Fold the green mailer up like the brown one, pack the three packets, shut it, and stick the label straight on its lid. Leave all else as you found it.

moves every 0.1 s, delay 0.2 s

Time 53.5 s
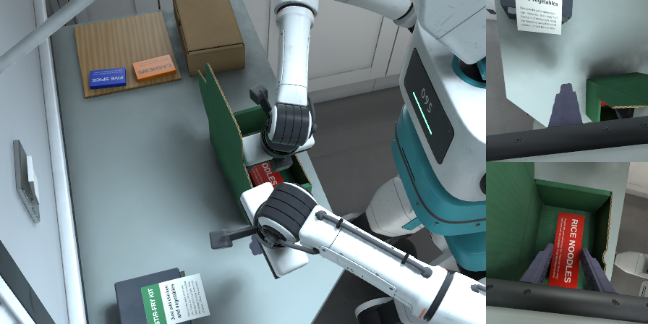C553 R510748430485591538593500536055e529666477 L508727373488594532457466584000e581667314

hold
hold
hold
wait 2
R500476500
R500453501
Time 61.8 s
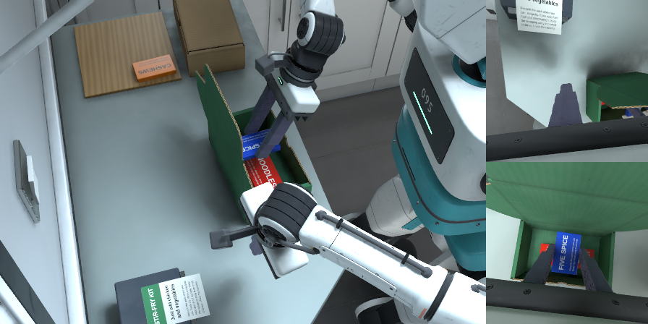C553 R507729429462592486465500594049e533661513 L508727373488594532457466584000e581667314

hold
R500510500500499500500
R500524500
R500532500500499500500
R500532500
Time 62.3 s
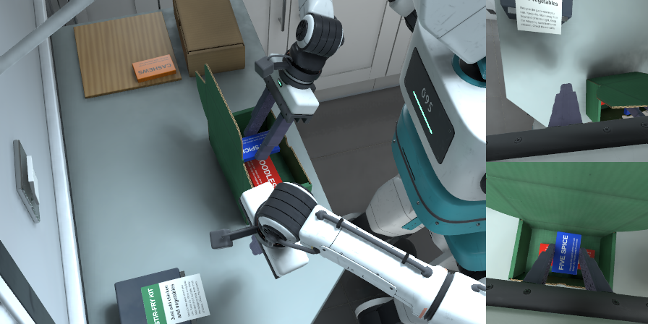C553 R507732429462592486464500593049e533662513 L508727373488594532457466584000e581667314

R500526500
R500519501500500500511
R500510500
R501504500
hold
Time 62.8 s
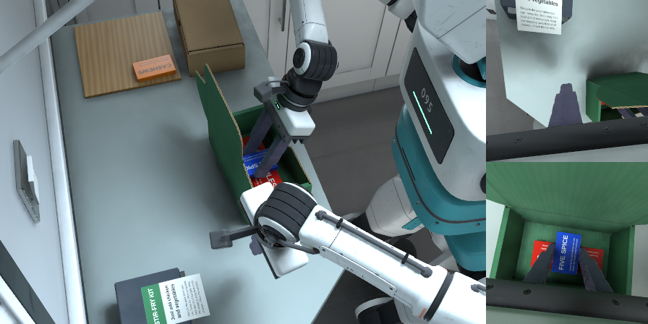C553 R507746429462592486464500593049e529668512 L508727373488594532457466584000e581667314

hold
hold
R500477500
R499456502e513480507
R497452510
R494460520
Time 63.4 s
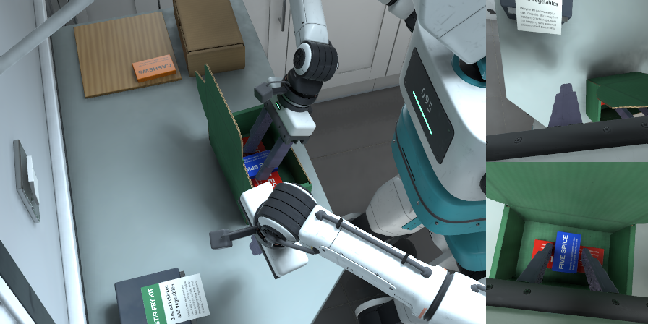C553 R507743429462591486464500593060e529667513 L508728373488594532457466584000e581667314

R490476534
R487491545500501500503
R486499551
R485500551500501500504e520516541
R483499550501502499500e521514536
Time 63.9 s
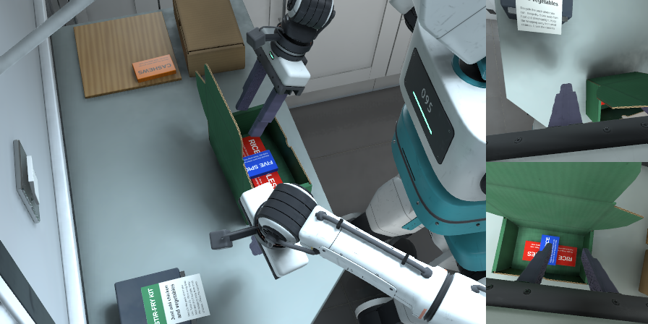C553 R502725443462591485464500593060e537664528 L508727373488594532457466583000e581667314

R481499548e519515530
R474501544501502500500
R467502540501502500505
R460503533501503499500
R456503527501503499503
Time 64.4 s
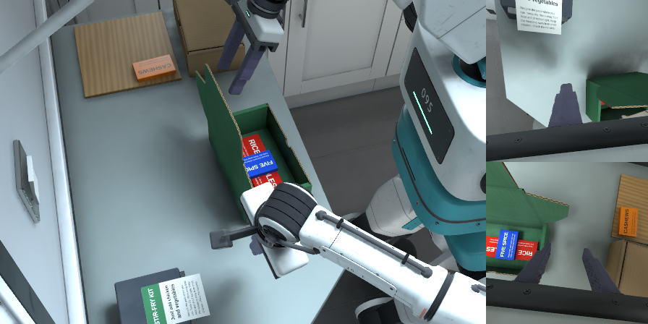C553 R492725469463592486466500594064e547674547 L508727373488594532457466584000e581667314

R454504524501503500500
R453504523500503500500e489501490
R454507525500502500500e488501489
R457510527501502500500
R463516531
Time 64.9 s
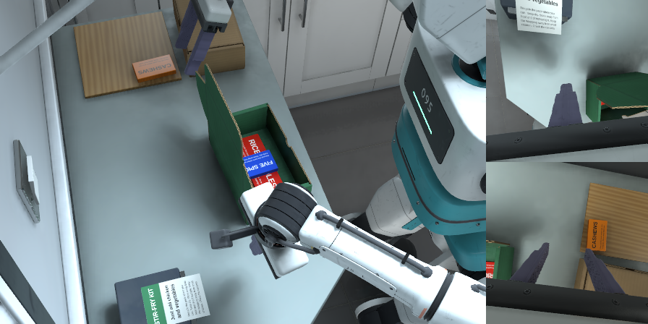C553 R468727485464593488471501596072e544677545 L508727373488594532457466584000e581667314

R470519531
R482513520
R494504506
R499499499
hold
